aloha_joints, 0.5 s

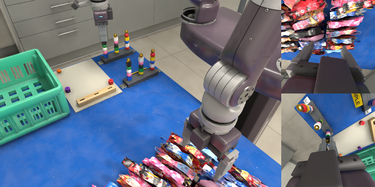R joints 44 15 39 95 0 31 159, 320 -438 119, 0 0 -100, 40 92 0, 13. L joints -2 20 25 116 0 19 2, 373 179 107, 0 0 -100, 0 -100 0, 94. Torso joints 765. Base. Camera 650 329 566, -41 -61 -68, -83 56 0
[-0.030, 0.349, 0.432, 2.028, 0.000, 0.334, 0.030, 1.00, 0.767, 0.259, 0.680, 1.661, 0.005, 0.541, 2.778, 0.13, 0.765, 0.000, 0.000, 0.000]

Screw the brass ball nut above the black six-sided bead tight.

[-0.031, 0.349, 0.432, 2.028, 0.000, 0.334, 0.030, 1.00, 0.768, 0.257, 0.681, 1.664, 0.007, 0.534, 2.471, 0.29, 0.765, 0.000, 0.000, 0.000]
